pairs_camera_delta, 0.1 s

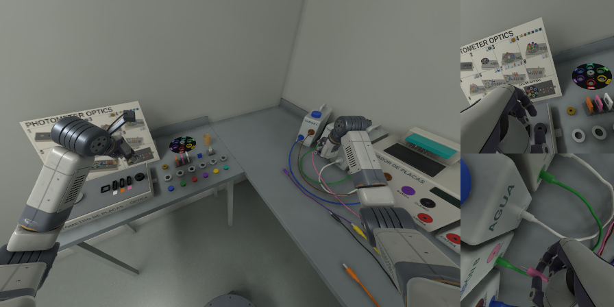R 429 -32 748, -16 -15 98, 27 94 19, 0, tips 18 38 105, 18 59 108, 7 45 62, -10 43 56, -22 41 51. L -340 12 553, 22 57 79, 67 50 -54, 13, tips 17 -27 106, 17 -67 108, 7 -43 74, -10 -40 66, -22 -39 60. Base. Head 0 43. Camera 581, 0 -73 -68

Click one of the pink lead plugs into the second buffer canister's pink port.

R: position x=+24 y=-10 z=+8 rotation rx=+0.0 ry=-0.9 rz=-0.8 thumb thumb_x=+3 thumb_y=+26 thumb_z=-21 index index_x=+7 index_y=-29 index_z=-25 middle middle_x=+0 middle_y=+0 middle_z=+0 ring ring_x=+0 ring_y=+0 ring_z=+0 little little_x=+0 little_y=+0 little_z=+0 | L: position x=+0 y=+0 z=+0 grip=+1 thumb thumb_x=+0 thumb_y=+1 thumb_z=+0 index index_x=+0 index_y=-1 index_z=+0 middle middle_x=+0 middle_y=+0 middle_z=-1 ring ring_x=+0 ring_y=+0 ring_z=+0 little little_x=+0 little_y=+0 little_z=+0 | base forward=+0 left=+0 turn_left=+0.0
